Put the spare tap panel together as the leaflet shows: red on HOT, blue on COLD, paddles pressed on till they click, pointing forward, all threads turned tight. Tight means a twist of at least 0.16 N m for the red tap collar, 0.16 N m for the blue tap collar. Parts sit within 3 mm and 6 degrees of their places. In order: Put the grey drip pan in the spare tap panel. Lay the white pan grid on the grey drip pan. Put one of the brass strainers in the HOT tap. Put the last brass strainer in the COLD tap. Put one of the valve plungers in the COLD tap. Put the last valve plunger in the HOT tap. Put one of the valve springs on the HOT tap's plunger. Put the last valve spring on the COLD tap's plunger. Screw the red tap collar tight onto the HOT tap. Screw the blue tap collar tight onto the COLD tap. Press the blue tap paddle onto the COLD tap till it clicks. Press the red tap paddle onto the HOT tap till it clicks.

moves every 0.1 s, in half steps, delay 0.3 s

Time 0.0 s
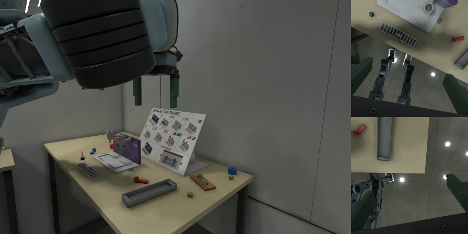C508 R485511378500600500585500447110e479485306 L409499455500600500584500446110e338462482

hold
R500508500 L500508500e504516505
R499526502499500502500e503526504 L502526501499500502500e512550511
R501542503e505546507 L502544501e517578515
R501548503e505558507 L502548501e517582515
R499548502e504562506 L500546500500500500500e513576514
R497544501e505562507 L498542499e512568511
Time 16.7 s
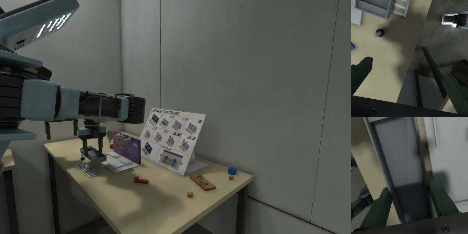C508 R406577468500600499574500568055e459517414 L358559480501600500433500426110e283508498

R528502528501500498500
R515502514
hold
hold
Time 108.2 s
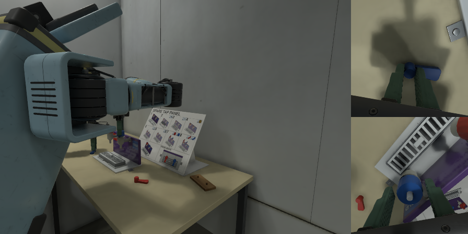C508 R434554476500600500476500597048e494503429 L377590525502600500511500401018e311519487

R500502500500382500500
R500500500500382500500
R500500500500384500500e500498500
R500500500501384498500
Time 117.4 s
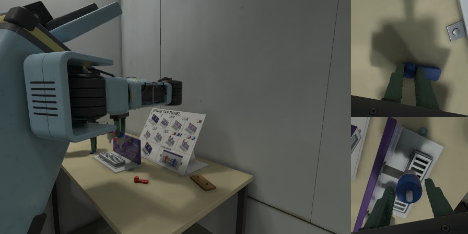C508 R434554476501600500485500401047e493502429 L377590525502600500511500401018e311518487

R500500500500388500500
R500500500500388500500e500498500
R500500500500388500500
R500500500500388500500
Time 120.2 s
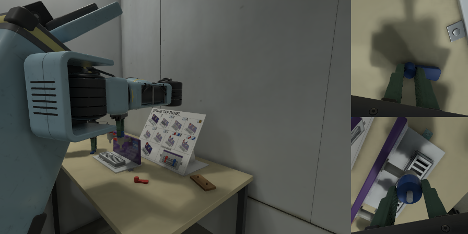C508 R434555476501600500485500401036e493503429 L377590525502600500511500401018e311519487

R498500499502454501512
R498500499502404501500
R500500500502386501500e503498499
R502500501500386500500
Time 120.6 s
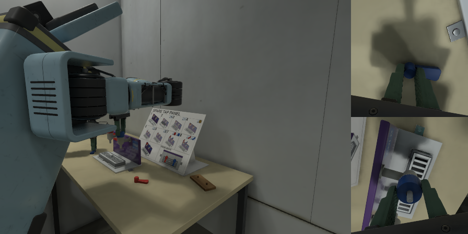C508 R434555476500600500469500405036e493502429 L377590525502600500511500401018e311518487

R502500501501386498500
R499500502500386500500e501500498
R500500500500386500500
R500500500500386500500
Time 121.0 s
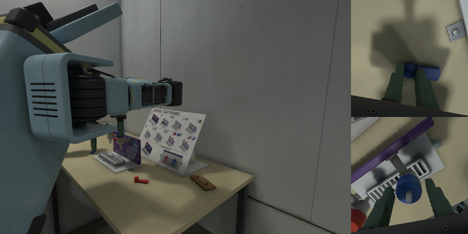C508 R434555476500600500546500411048e494503429 L377590525502600500511500401018e311519487

R500500500500386500500e500500500
R499500502500386500500
R500500500501386498500
R500500500500402500476
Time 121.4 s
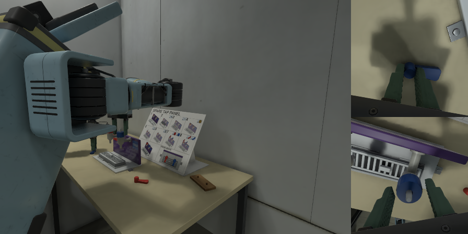C508 R434555476500600500597500477048e494503429 L377590525502600500511500401018e311519487

R500500500500482500500e500496500
R500500500500568500500
R499500497500608500500
R498500499500618500500e500496500
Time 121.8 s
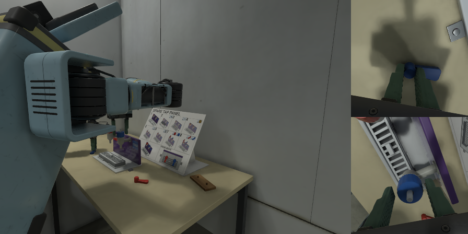C508 R434555476500600500583500556048e494504429 L377590525502600500511500401018e311519487

R498500499500620500500
R500500500500618500500
R500500500500618500500e500500500
R500500500500620500500
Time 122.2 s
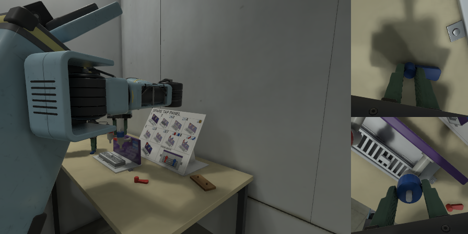C508 R434555476501600500600499494038e494503429 L377590525502600500511500401018e311519487

R502500501500620500500e500494500
R502500501500620500500
R502500501500618500500
R503500499500612500500e504496497
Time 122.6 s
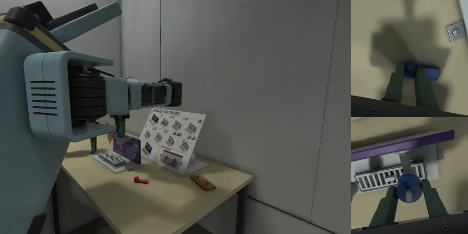C508 R434555476501600500560500420038e493503429 L377590525502600500511500401018e311519487

R501500498500570500500
R501500498500528500500
hold
hold
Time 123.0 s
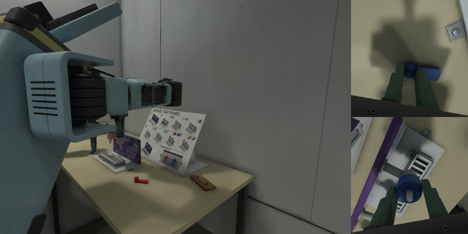C508 R434555476501600500473500404037e493502429 L377590525502600500511500401018e311519487

R501500498500502500511
hold
hold
hold
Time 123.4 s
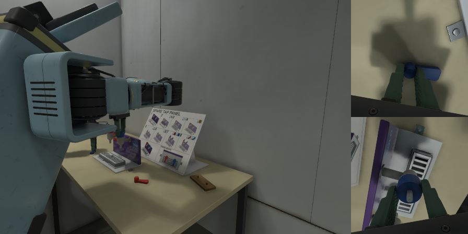C508 R434555476500600500469500405036e494502429 L377590525502600500511500401018e311519487

R499496502 L500496500
R499474502 L501470498
R500450500500498500500 L507440495502502501500
R504442493500486500500 L520412483502508501500
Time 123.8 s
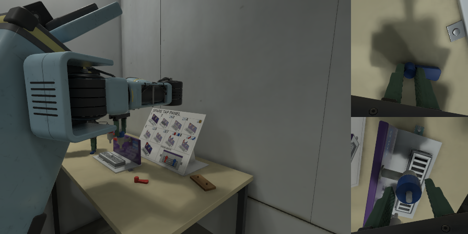C508 R434555476500600500468500405047e494502429 L377590525502600500511500401018e311519487

R506446488500468500493 L533398470500516500500
R513462480500442500500 L545396460500522500500e516450508
R518480473500418500500e522492484 L552400455500526500500e531450509
R522496471500408500500e525500481 L557404450497528501500e535454507
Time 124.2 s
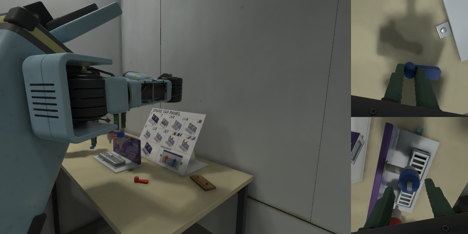C508 R434546476500600500472500404047e494498429 L379578523501600501508501400018e310514487

R520504470500408500500e526504480 L560406448498528499500
R518512469498408499500 L564412445500530500500
R520512470500406500500 L566412442500532500500
R520516470500406500500 L569418439500532500500
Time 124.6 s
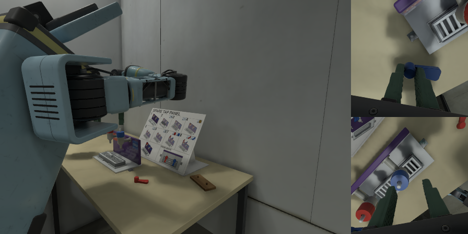C508 R438541470500600501535501407040e500496424 L392553512502600500487500401018e318501489

R520518470500408500500 L572424438500534500500
R518520469498408499500e523512478 L574430435500536500500e576456487
R520522470498406499500 L578438432500538500500e580456485
R520522470500406500500 L578458432500536500500
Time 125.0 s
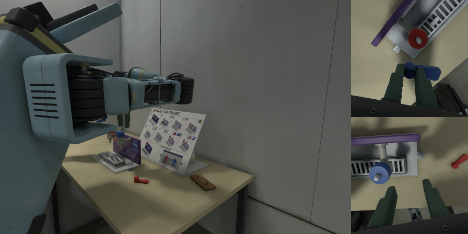C508 R442544463500600500588500452040e505501419 L407534498502600500463501407018e332492489

R520524470500406500500 L574482435500534500500
R517524471500408500500 L559512447500528500500
R517526471500408500500 L542538461500522500500
R519526472500406500500e522512471 L525552477500514500500
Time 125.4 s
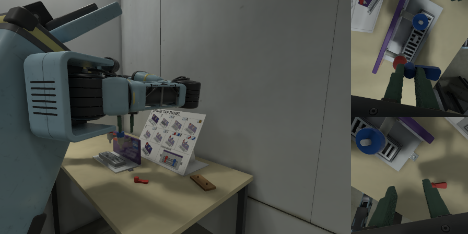C508 R447549456500600500598500521040e510504414 L423523483501600500438501421018e350486485

R520526470500406500500e523508469 L515554488501506498500
R520528470500408500500e520512470 L505542494499502497500
R518530469501408498500e517516471 L501528498
R518530469501406498500e518514469 L500514500500500500500
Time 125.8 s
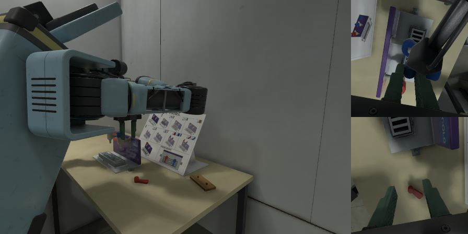C508 R450554450500600500567500574040e514507409 L431529476501600500428501431018e356489484

R520532470500406500500e516512468
R520534470500406500500e517512466 L500500500
R520534470500406500500
R517534471500408500500
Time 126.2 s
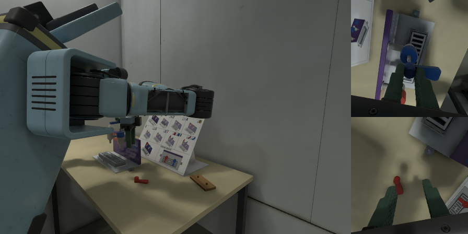C508 R455560443501600500502500600040e518510402 L432536475502600500427501431018e356493485

R517536471500408500500
R517540471500408500500
R516542472500414500500e513508466
R514538478502432501500e507504472
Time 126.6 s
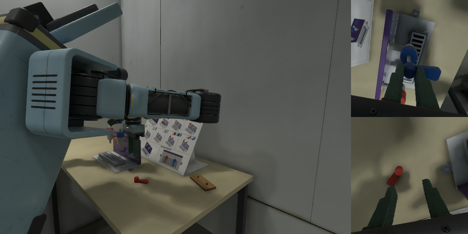C508 R459568436500600500437500577040e522513394 L432536475502600500427502431018e356493485

R509532487502454501500
R504520493500478500500
hold
hold
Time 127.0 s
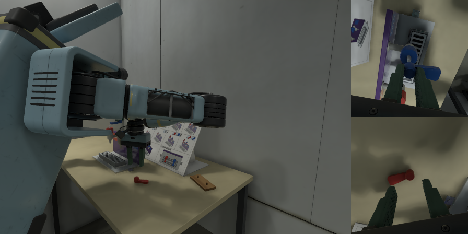C508 R463578430500600500402500522040e525516386 L432536475502600500427502431018e356493485

R500500500500500500500
hold
R501504503 L500502500
R500524509500504500500 L499514502
R496546516500506500500 L500526504499502502500
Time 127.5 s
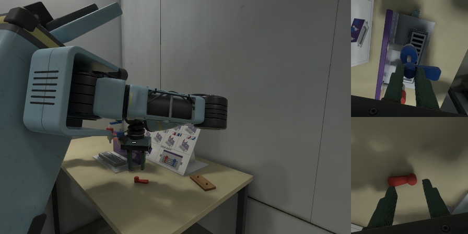C508 R463579429500600500401500516040e525516386 L432536475502600500427501431018e356493485

R496550512 L501526503
R500540504500502500490 L500520500
R500524500 L499518497e497502501
R500512500 L498518499
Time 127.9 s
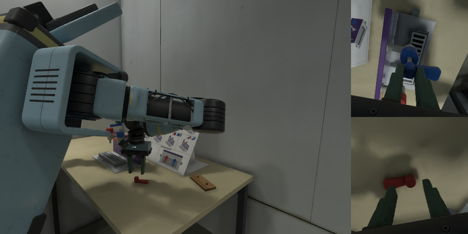C508 R463587432500600500402501519040e523520388 L432540476501600500427501432018e356495485

hold
hold
hold
R498498499500500500470 L500500500
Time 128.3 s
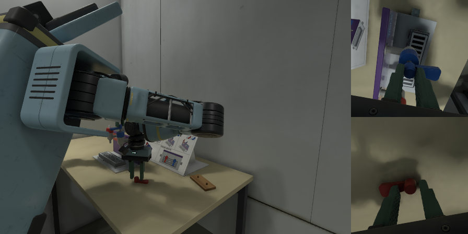C508 R463591432501600500402501519030e523522388 L432544475501600500427501432018e355496485

hold
R500500500
hold
hold
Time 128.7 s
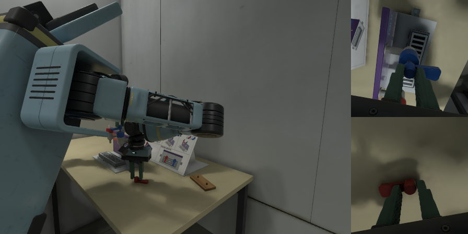C508 R463591432501600500402501519018e523522388 L432544475501600500427501432018e355496485

hold
L500508500
L500516500
L500520500
L500522500
L500522500
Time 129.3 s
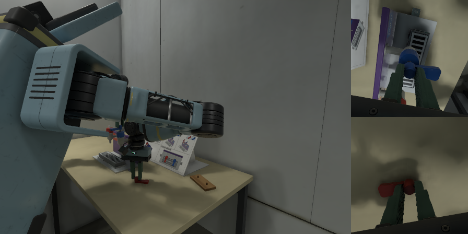C508 R463591432501600500402501519018e523522388 L432545475501600500427501432018e355497485

L500528500500500500500
L498528499
hold
hold
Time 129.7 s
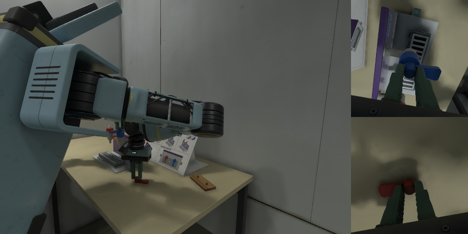C508 R463591431501600500402501519018e523522388 L432547475502600501427502432018e355498486

L497516501
L497508501
L497502501
L497498501
L497496501
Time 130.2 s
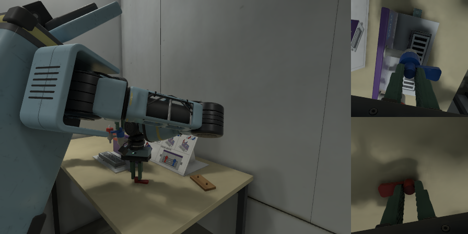C508 R463591431501600500402501519018e523522388 L432547475502600501427502432018e355499486

hold
hold
L497496501499500502514
hold
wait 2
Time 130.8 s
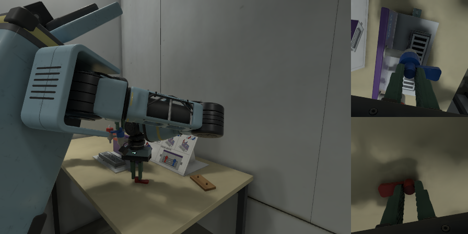C508 R463591432501600500402501519018e523522388 L432547475502600500427502432018e355499486

R500484500 L501490498
R498456499500502500500 L498470499
R487426498500508500500 L483462498
R469406495500516500500 L461470498
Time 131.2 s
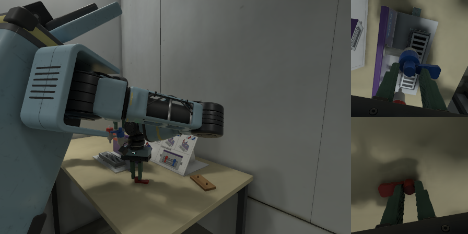C508 R463591432501600500402501519018e523522388 L432546476501600500427501432032e355498486

R449400499498526499500e483458554 L431484494e435488516
R432406501498538499500e470456577 L401494492e405494519
R420414506498548499500e456458590 L382502489e389504515
R414422514498556499500e442458596 L376508488e383510510
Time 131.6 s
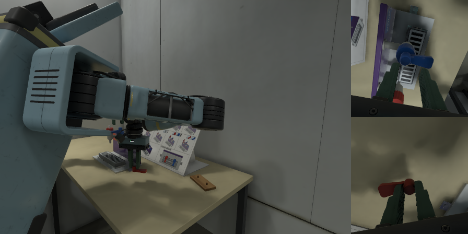C508 R458573431500600501404500528018e522514394 L426539475501600500427501432032e347495487

R413428525498564499500 L377512486e379510499
R413432538500570500500 L377516486
R415438553500576500500 L380518488
R419444566500582500500 L387518489
